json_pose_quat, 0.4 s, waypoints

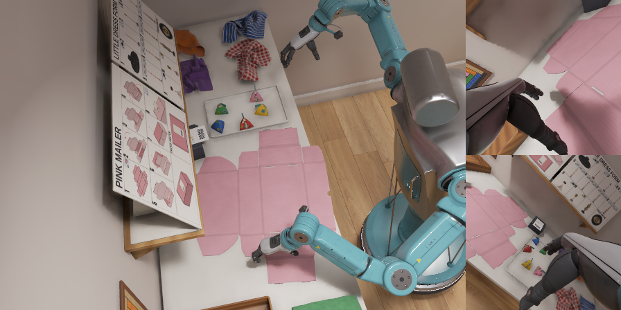R 426 -399 1067, 0 0 -100, 100 0 0, 96, tips 15 -12 123, 21 106 124, 4 106 125. L 664 220 873, -10 1 -99, -98 16 10, 96, tips 15 12 123, 21 -106 124, 4 -106 125. Base. Camera 733 795 2213, 0 -59 -80, -98 16 -12
{"right": {"position": [0.426, -0.399, 1.067], "rotation": [0.001, 0.707, 0.707, 0.000], "gripper": 0.096, "thumb": [0.015, -0.012, 0.123], "index": [0.021, 0.106, 0.124], "middle": [0.004, 0.106, 0.125]}, "left": {"position": [0.664, 0.220, 0.873], "rotation": [0.035, 0.648, -0.760, -0.037], "gripper": 0.096, "thumb": [0.015, 0.012, 0.123], "index": [0.021, -0.106, 0.124], "middle": [0.004, -0.106, 0.125]}, "base": [0.000, 0.000, 0.000]}

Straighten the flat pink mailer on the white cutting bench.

{"right": {"position": [0.427, -0.400, 1.066]}, "left": {"position": [0.665, 0.222, 0.869], "rotation": [0.034, 0.649, -0.759, -0.039]}}
